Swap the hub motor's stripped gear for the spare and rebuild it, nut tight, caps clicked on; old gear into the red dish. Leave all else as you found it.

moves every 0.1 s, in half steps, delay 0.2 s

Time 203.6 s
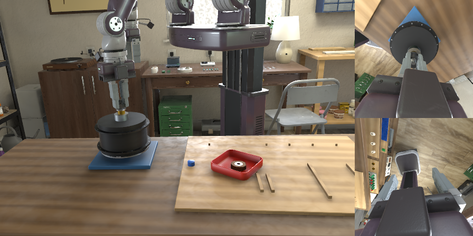C519 R455546573500600500456500590094e474424587 L458564463501600499409500458018e496455490

L502498504502614501500
L504498505502614501500
L505498503502614501500
L505498503500612500500
L505498503500612500500
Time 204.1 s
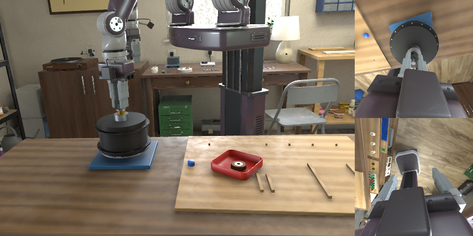C519 R455546573500600500456500590094e474424587 L458564463500600499418500557018e496455490

L505498503500614500500
L505498503502614501500
L505498503502614501500
L506498502500612500500
L506498502500614500500
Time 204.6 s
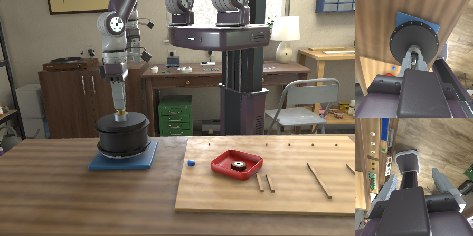C519 R455546573500600500456500590094e474424587 L458564464499600500509500600018e496455490

L504498501500614500500
L504498501500612500500
L504498501500612500500
L504498501500606500512
L504498501500568500500
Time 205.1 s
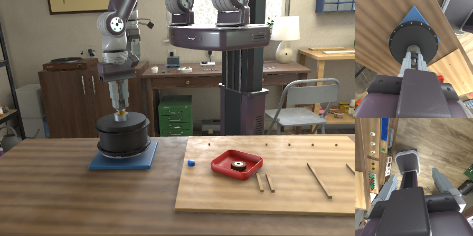C519 R455546573500600500456500590094e474424587 L458565464500600500590500543018e496455490

hold
L502498501500504500500
L500498500500492500500
L500498500500454500500
L502498501500410500500
